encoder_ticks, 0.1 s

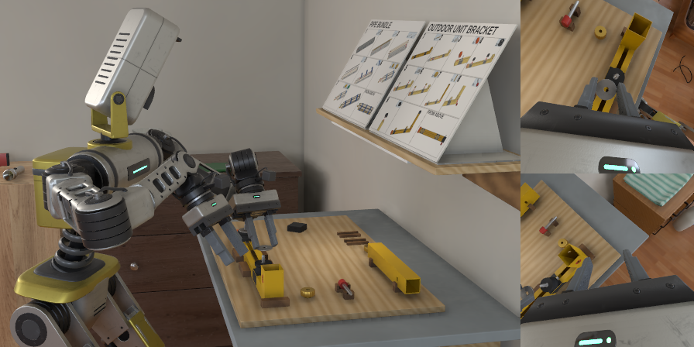R joints 90 51 -80 140 -119 100 92, 398 -174 946, 60 -8 -80, -14 -99 0, 56. L joints 46 33 -43 131 -124 92 21, 398 52 902, 38 -46 -80, -77 -64 -1, 35. Torso joints 319. Base. Camera 861 -1573 1431, -27 94 -21, 96 28 -1
3076,2631,1139,3643,692,3181,3097,56,2571,2424,1564,3540,636,3100,2282,35,319,0,0,2048

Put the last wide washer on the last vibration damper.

3076,2631,1139,3643,693,3181,3097,56,2577,2411,1556,3535,633,3100,2281,25,319,0,0,2048
